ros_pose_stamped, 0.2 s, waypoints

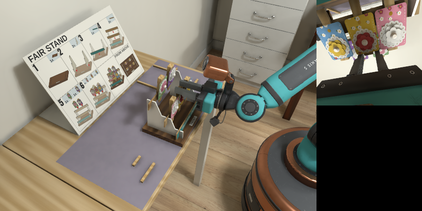R 505 474 151, 96 27 0, -27 96 1, 30. Base. Camera 99 1033 720, 48 -54 -69, -74 -67 0
pose: {position: {x: 0.5049, y: 0.4737, z: 0.1509}, orientation: {x: -0.094, y: 0.702, z: 0.101, w: 0.699}}
gripper: {position: 0.0298}
base: {forward: 0.0000, left: 0.0000, turn_left: 0.000}

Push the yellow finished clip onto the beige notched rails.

pose: {position: {x: 0.4893, y: 0.4692, z: 0.1514}, orientation: {x: -0.094, y: 0.702, z: 0.100, w: 0.699}}
base: {forward: 0.0000, left: -0.0001, turn_left: 0.000}
